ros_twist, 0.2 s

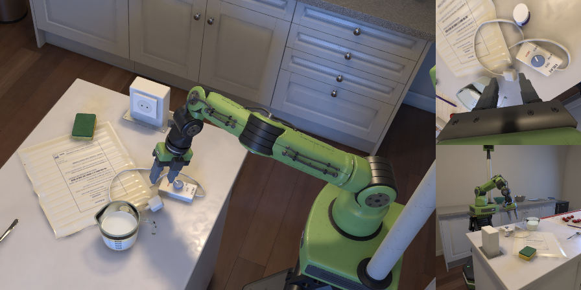R 563 76 114, 21 21 -96, -71 -64 -29, 44. Camera 206 953 1368, 15 -64 -75, -93 -35 11

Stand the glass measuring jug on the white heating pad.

twist: {linear: {x: 0.054, y: 0.086, z: 0.045}, angular: {x: 0.11, y: -0.63, z: 1.08}}
gripper: {position: 0.044}
